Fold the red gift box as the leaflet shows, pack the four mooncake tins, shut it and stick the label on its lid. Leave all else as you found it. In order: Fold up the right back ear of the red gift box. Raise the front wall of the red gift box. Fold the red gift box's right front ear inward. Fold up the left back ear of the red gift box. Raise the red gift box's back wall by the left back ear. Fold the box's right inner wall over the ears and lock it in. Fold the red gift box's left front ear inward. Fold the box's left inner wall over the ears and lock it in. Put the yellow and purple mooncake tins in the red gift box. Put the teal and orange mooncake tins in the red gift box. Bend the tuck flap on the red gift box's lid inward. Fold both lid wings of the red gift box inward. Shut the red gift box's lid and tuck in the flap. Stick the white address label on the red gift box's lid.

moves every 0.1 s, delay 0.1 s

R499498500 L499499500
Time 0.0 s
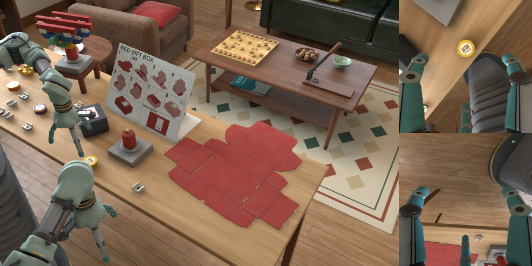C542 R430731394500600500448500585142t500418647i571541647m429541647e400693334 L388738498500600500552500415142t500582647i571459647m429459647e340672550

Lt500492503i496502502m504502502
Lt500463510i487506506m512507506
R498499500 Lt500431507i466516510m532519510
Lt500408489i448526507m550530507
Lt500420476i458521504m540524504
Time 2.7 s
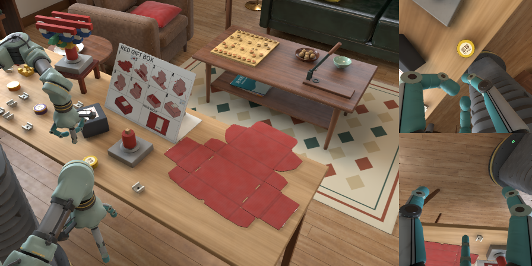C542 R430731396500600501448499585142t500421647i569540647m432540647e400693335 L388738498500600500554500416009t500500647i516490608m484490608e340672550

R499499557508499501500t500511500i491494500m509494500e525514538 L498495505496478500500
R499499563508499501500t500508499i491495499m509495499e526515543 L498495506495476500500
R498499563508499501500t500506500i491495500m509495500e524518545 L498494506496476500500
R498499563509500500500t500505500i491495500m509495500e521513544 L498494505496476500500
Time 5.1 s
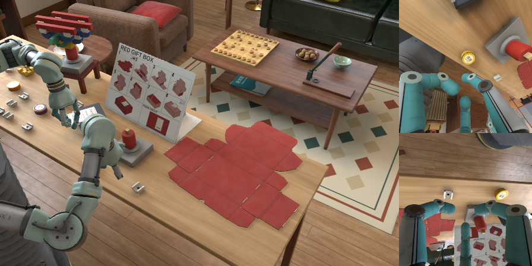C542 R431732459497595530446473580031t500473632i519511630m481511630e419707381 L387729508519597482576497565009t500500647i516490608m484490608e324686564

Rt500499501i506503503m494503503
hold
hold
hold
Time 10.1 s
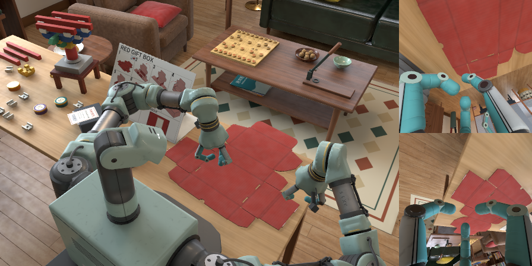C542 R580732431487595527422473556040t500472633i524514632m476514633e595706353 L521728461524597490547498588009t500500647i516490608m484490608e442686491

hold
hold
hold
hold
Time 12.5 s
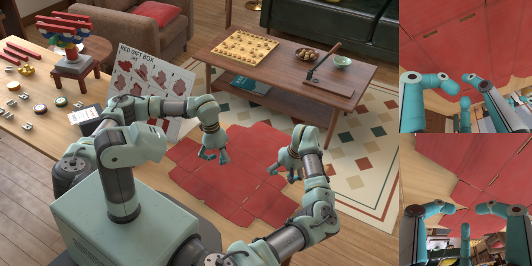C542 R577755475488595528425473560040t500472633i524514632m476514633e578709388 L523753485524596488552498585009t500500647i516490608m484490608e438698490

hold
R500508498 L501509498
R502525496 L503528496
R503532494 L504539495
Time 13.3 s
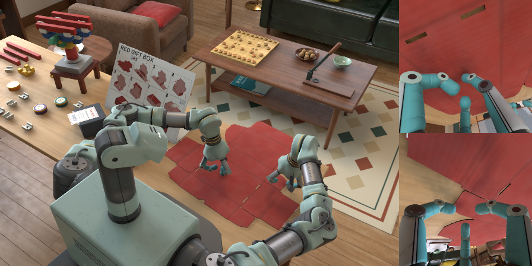C542 R578764474488595528425473560040t500472633i524514632m476514633e577714387 L524766484524596488552497585010t500498646i516490608m484490608e439706489

hold
R500499499 Lt500503502
Lt500505503
hold
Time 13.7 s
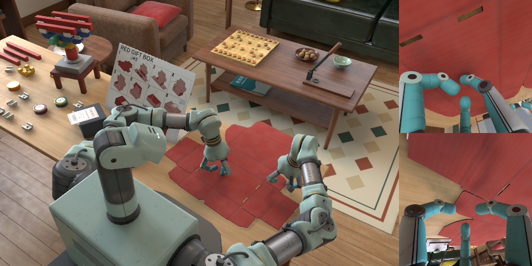C542 R578764474488595528425473560040t500472633i524514632m476514633e577714387 L525767485525596489552496585012t500496644i516490608m484490608e440707488

L496510496t500506504
hold
R500499498 L497510494t500507505
R504499491 L501510486
R508499483 L506510476t500508505
R512499476 L512510466t500509506
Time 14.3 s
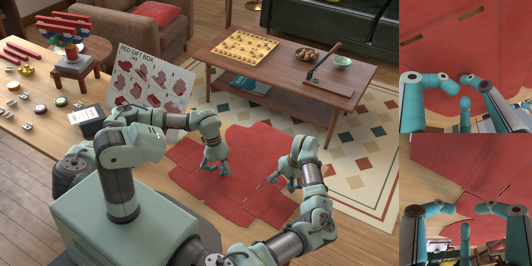C542 R579764472488595528425473560040t500472633i524514632m476514633e579714385 L525767483525596489552496585011t500496644i516490608m484490608e440707488

R514499473 L515510463t500510506
R514499473 L516510463t500511507
R513499475 L515510465t500512508
R509499482 L510510474t500513508
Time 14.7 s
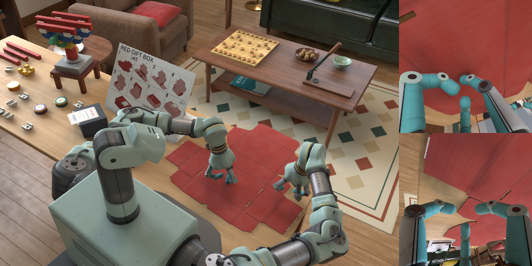C542 R583764463488595528425473560040t500472633i524514632m476514633e584715376 L531767472525596489552497585012t500496644i516490608m484490608e446708486

Lt500514508
Lt500514508
L499511494t500515508
Lt500516508
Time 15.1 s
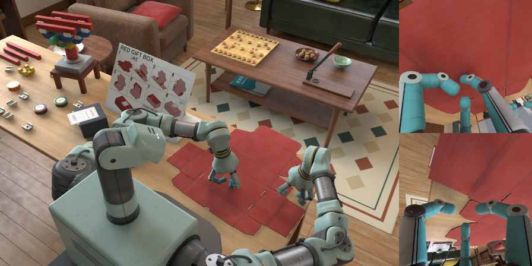C542 R585764460488595528425473560040t500472633i524514632m476514633e585716374 L532767469525596489552497585011t500497645i516490608m484490608e448708486

hold
Lt500517508
R501500500
R502500500 Lt500517509
Lt500518509
hold
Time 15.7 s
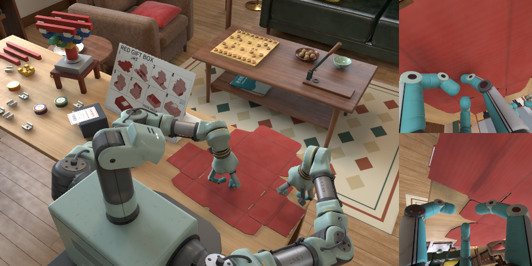C542 R585764461488595528425473560040t500472633i524514632m476514633e585716374 L532767469525596489552497585011t500497645i516490608m484490608e448708486

Lt500519509
Lt500520509
hold
R497502506
R492507518500499500500 Lt500521509
R490511523500498500500
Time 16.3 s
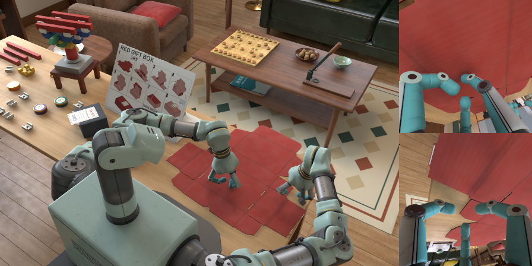C542 R584765463488595528425473560040t500472633i524514632m476514633e583716376 L532766469524596489552497585010t500498646i516490608m484490608e448708486

R493511518
R498509507 Lt500522509
R500507501500500500500
R499506500
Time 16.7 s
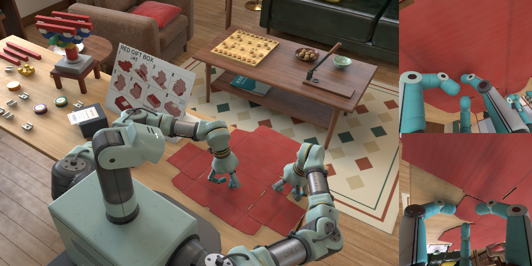C542 R582769467488595528424473559040t500472633i524514632m476514633e580717381 L532766469524596488552497585010t500498646i516490608m484490608e448708486

R497503502
R494501504 Lt500522508
R493501506
R493500505
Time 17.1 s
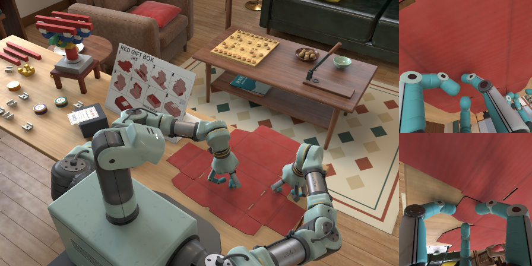C542 R581769468488595528424473559040t500471632i524514632m476514633e579717382 L532767469524596488552497585009t500500645i516490608m484490608e448709486

R495497504
R496495503
R496493502t500504500
R497491502t500505499
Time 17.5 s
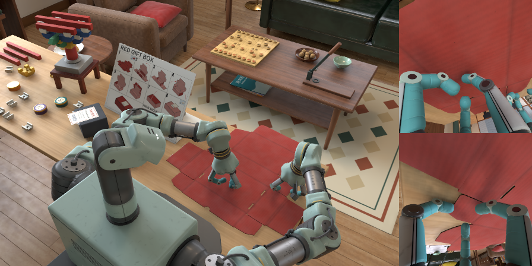C542 R581768469488595527424473559043t500468634i524514632m476514633e579716383 L532767469524596488552497585009t500500645i516490608m484490608e448709486

R497490502t500507498 Lt500520510
R496489502500500500500t500508497
R495489503499500498500t500508497 Lt500519510
R494489504497500497500t500509496
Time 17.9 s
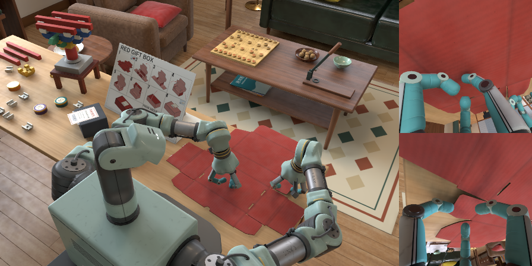C542 R580765469489596527424474560042t500469634i524514632m476514633e580714383 L532767469524596489552497585009t500499646i516490608m484490608e448708486

R492490505496501495500t500509496 Lt500519509
R491489506495501494500t500509496
R489490507494501493500t500509497 Lt500520508
R494490504495501494500t500506497i502502500m498502500
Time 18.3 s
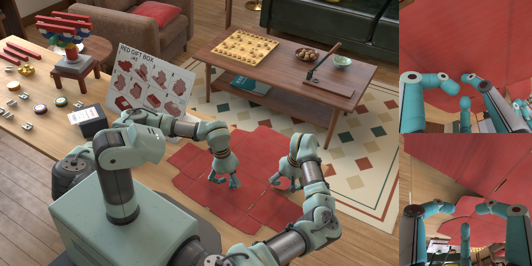C542 R579761470496598522423483562040t500471632i524514632m476514633e579710388 L532766469524596489552497585010t500499646i516490608m484490608e448708486

R504492496498500496500t500505498
R511500491502499500500
R515511489505499505500t500500501
R512521494506499507500t500495502
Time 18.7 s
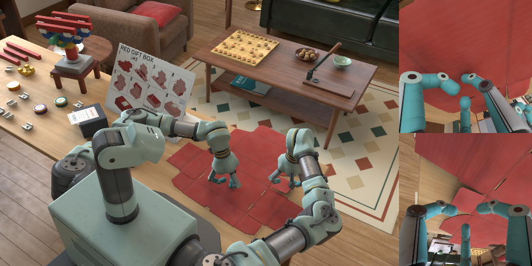C542 R581761469498598522423485561041t500475630i526515633m474515633e580709386 L532767469525596488552497585009t500499646i516490608m484490608e448709486

R507525501506499507500
R499521509t500496501
R490512515t500498501
R485500517 Lt500519509
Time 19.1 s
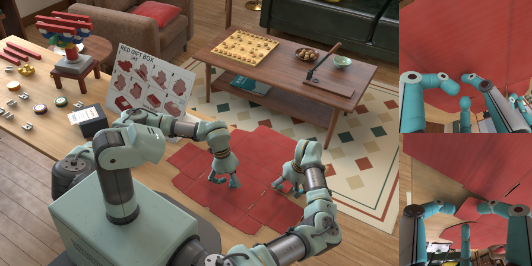C542 R582768471492596527423477560044t500470632i526516633m474516633e578715385 L532767469525596488552497585009t500499646i516490608m484490608e448709486

R485488515
R487480513498500498500t500500499m501499500
R487475513497501495500t500500499m500499500
R488478511496501495500t500501499
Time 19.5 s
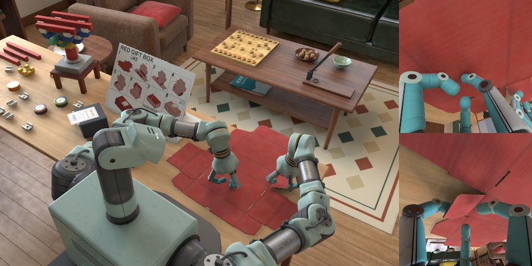C542 R577763476493597525423479560045t500468633i526516632m474515633e576711391 L532767469525596488552497585009t500499646i516490608m484490608e448708486

R491486507m499500500
hold
hold
R501499499t500502500
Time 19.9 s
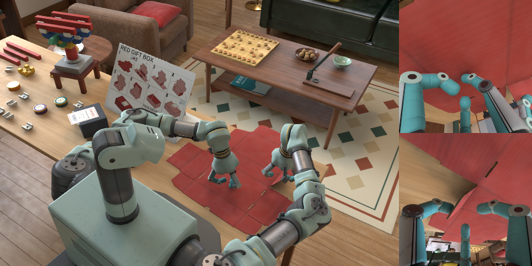C542 R575760477496597523423483561045t500469633i526516632m473515633e574708394 L532767469525596488552497585009t500499646i516490608m484490608e448708486

hold
R496496503499500498500
R487493510496501495500e487484517
R479491517495501493500e478479529
R474493521495501494500t500501499e471480533
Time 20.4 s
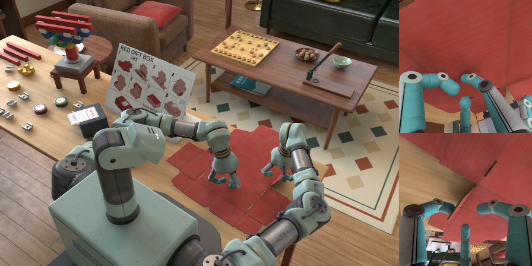C542 R573759479499598521423487562045t500470633i526516632m473515633e571704398 L532767469525596489552497585009t500499646i516490608m484490608e448709486

R473500521496501496500e468487530
R473506521e467492527
R475515520e467500522
R477524519501500501500e467508520
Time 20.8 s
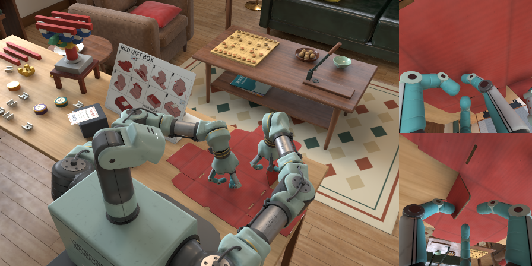C542 R564759487504599516423493563045t500470632i526516632m473515633e561700408 L532767469525596488552497585009t500499646i516490608m484490608e448709486

R482525514
R489518508
hold
hold
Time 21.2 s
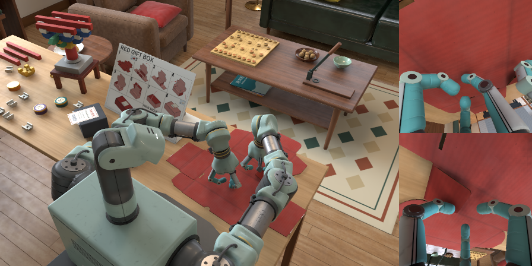C542 R558766492503599517423492563044t500470632i526516632m473515633e554703412 L532767469525596488552497585009t500499646i516490608m484490608e448709486

R507491494t500499500
R517477486500500499500
R528469477499500500500t500499501
R535471470498500504500
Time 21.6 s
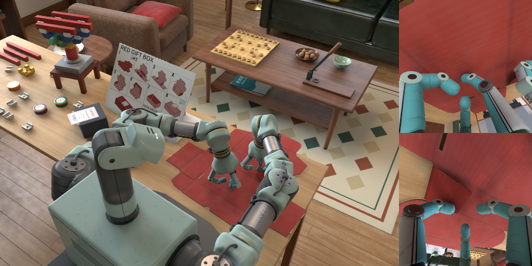C542 R561762490504598517423492563045t500470632i526516632m473515633e561701408 L532767469525596488552497585009t500499646i516490608m484490608e448709486

R533473468498500507500
R525466470500499508500
R510465468502499506500
R497474460503499505500
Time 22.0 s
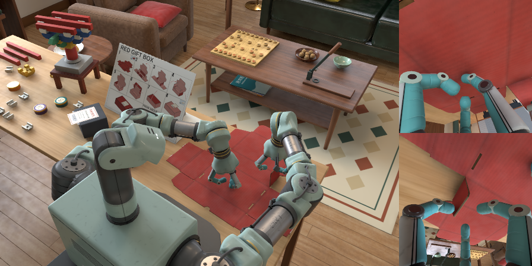C542 R571752479497599516423488563045t500469633i526516632m473515633e574696398 L532767469525596488552497585010t500499646i516490608m484490608e448709486

R487488452503500505500
R483497447503499505500
R481501447502499505500t500499500i500499500m501500500
R478505448501499505500t500504498i493496497m507496497
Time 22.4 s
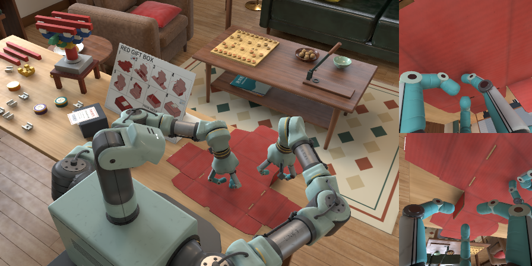C542 R567747464493598520423481562045t500469633i526516632m473515633e586700381 L532767469525596488552497585009t500499646i516490608m484490608e448709486

R477508449499500506500t500502500i498499500m502499500
R476509450498500506500t500503498i494497497m506497497
R476510449498500506500t500500501i502501502m499501502
R475510450498500506500m499501501
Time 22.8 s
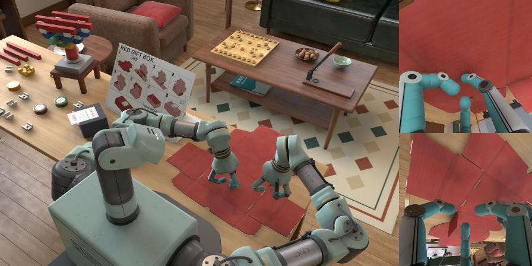C542 R558750446487597520425477562036t500472632i522513631m478513631e591705368 L532767469525596488552497585009t500499646i516490608m484490608e448709486

R476510450498500506500t500500501i503501502
R476510450498499505500
R481518459498499504500
R488534475
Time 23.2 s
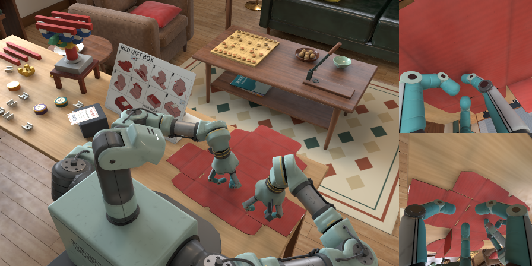C542 R549753429481596519426473562040t500472633i524514633m476514632e593711357 L532767469525596489552497585009t500499646i516490608m484490608e448709486

R495538490
R499527497499500501500 Lt500520508
R500511500
hold
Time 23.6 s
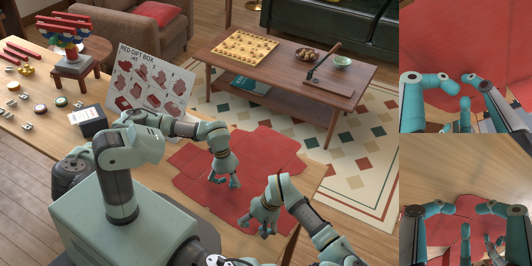C542 R547764425479596517426473562040t500472633i524514633m476514632e592717353 L532767469525596488552497585009t500499646i516490608m484490608e448709486

Lt500520509
hold
R501493500
R501481500 Lt500519509
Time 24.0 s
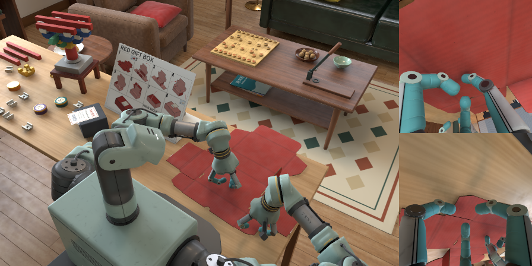C542 R547764425479596517426473562040t500472633i524514633m476514632e592717353 L532767469525596488552497585009t500500645i516490608m484490608e448709486

R501470501
R501464501501500500500
R505468510501500499500t500498500i502501500m497501500
R513477525501500498500
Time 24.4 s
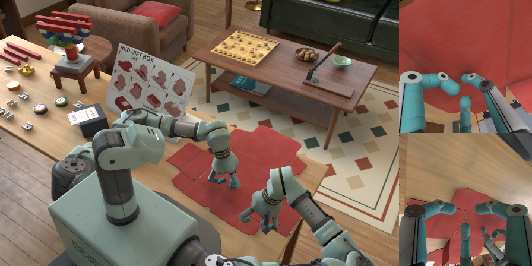C542 R548753426479596518426472562040t500472633i525514633m476514632e593711355 L532767469525596489552497585009t500500645i516490608m484490608e448709486

R520487540501500496500t500498500i502501500
R523492548501500495500 Lt500518509
R524493550502500495500
R524493550502500495500
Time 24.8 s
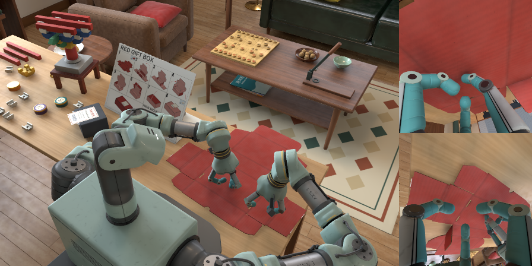C542 R555750441484597519425475561044t500470632i526515633m473515632e592706366 L532767469525596489552497585010t500499646i516490608m484490608e448709486

R525493550502500495500
R524493550502500494500
R525494550501500494500
R525497550500501495500
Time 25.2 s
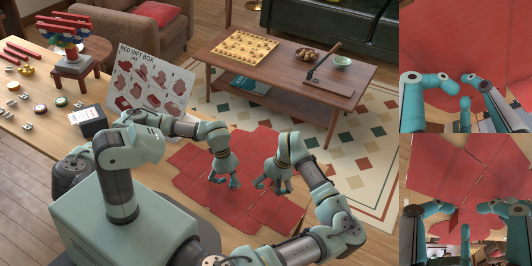C542 R564747458490597521423479561045t500470632i526515633m473515632e587701378 L532766469525596489552497585010t500499646i516490608m484490608e448709486

R526500549498501495500
R525501549497501495500
R522506541498501495500
R514517526501500497500
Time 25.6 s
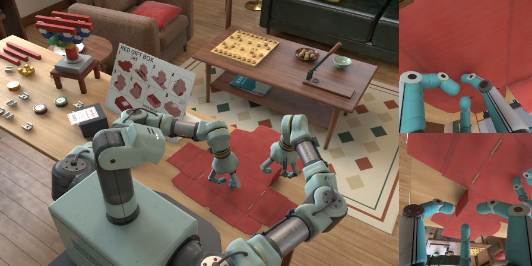C542 R573748474495598517423485562045t500470632i526515633m473515632e577695394 L532767469525596488552497585010t500499646i516490608m484490608e448709486

R508528511504500498500
R505534503506500499500 Lt500520509
R500526505504501498500
R490511511500501495500
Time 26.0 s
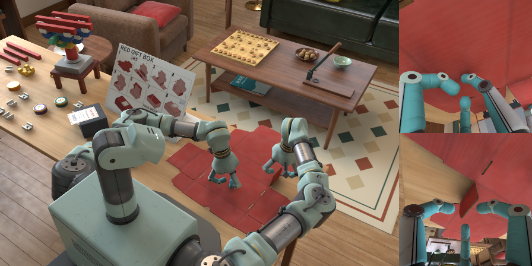C542 R575758478497598522423484561045t500470632i526515633m473515632e575702395 L532766469525596489552497585010t500499646i516490608m484490608e448709486

R479499518496501494500
R474495521495501493500
R473500521
R474506521
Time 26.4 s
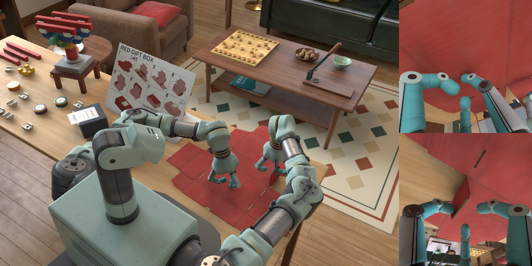C542 R568758485504598517423492563045t500470633i526515633m473515632e567699404 L532766469525596488552497585010t500499646i516490608m484490608e448709486

R475517520
R475529519
R480530515501500501500
R488520508
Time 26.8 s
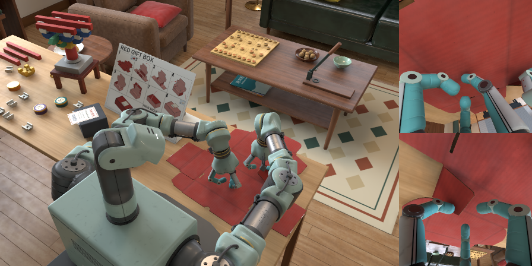C542 R559766492504599517423492563045t500469633i526515633m473515632e555702411 L532766469525596488552497585010t500499646i516490608m484490608e448709486

R496508502
R500501499 Lt500520508
R506491494
R517474486499500499500
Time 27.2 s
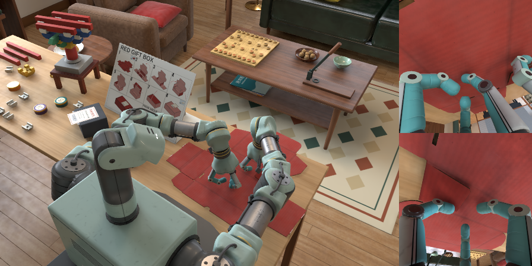C542 R558767492503598518423492563045t500470632i526515633m473515632e554703412 L532767469525596488552497585009t500499646i516490608m484490608e448709486

R529464477499500500500
R537467470498500504500
R534471468498500507500
R525466470500499508500e534489474
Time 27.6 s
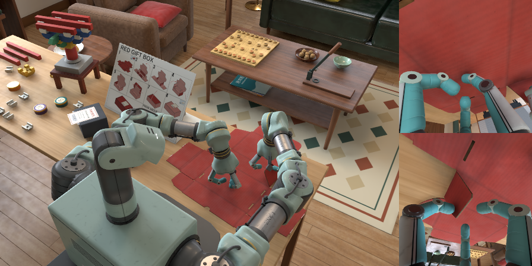C542 R569757483501599516423490563045t500470632i526515633m473515632e567698404 L532767469525596488552497585009t500500645i516490608m484490608e448709486

R510465468502499506500 Lt500519509
R497475460503499505500
R487488452503499505500 Lt500518509
R483496447503499505500
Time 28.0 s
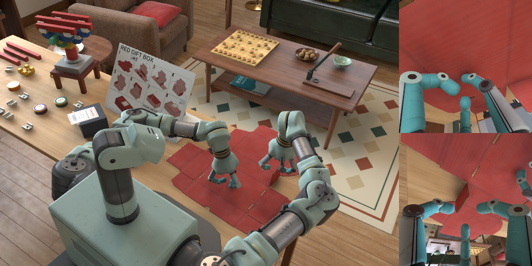C542 R569748471494598519423484562045t500470632i526515633m473515632e580697390 L532767469525596488552497585009t500499645i516490608m484490608e448709486

R481500447502499505500t500499501i499500500m501500500
R479505448501500505500t500503499i493496497m507496497
R477508449499500506500t500501500i498499500m502499500 Lt500519509
R476510449498500506500t500505498i493496497m507496497
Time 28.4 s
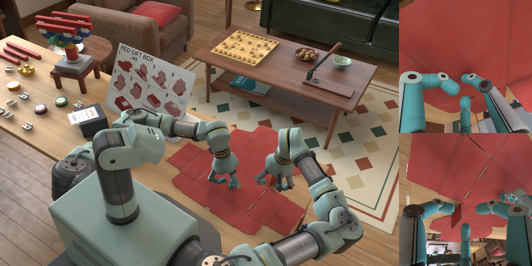C542 R562748453489597521424478561038t500471632i523513631m477513631e589703375 L532767469525596488552497585009t500499646i516490608m484490608e448709486

R476510449498500506500t500501500i502501501m499501501
R475510450498499506500
R476510450498499506500t500499501m497502502
R476509450498499505500
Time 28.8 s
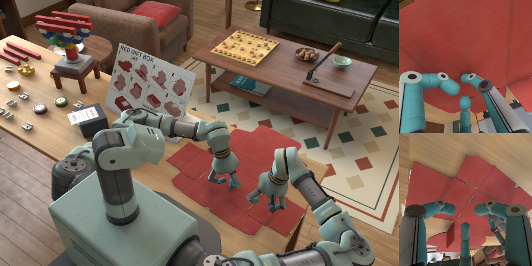C542 R553752436483596520425474561039t500472632i524514632m477513632e592709362 L532766469525596488552497585009t500499646i516490608m484490608e448709486

R481518459498500504500
R488533475
R495538490
R499528497
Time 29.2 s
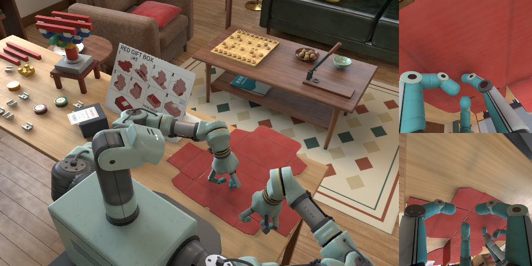C542 R547761426479596518426472562040t500472633i524514632m476514632e592716354 L532766469525596489552497585009t500499646i516490608m484490608e448709486

hold
R500502500
hold
hold
Lt500520508
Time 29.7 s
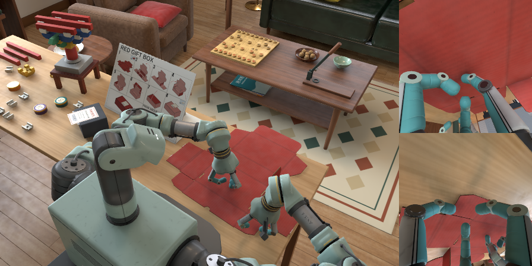C542 R547764425479596518426473562040t500472633i524514632m476514633e592718353 L532767469525596489552497585009t500499646i516490608m484490608e448709486

R500500500
R500505500
R500509500
R500511500 Lt500519509
R500510500
R500509500 Lt500518509
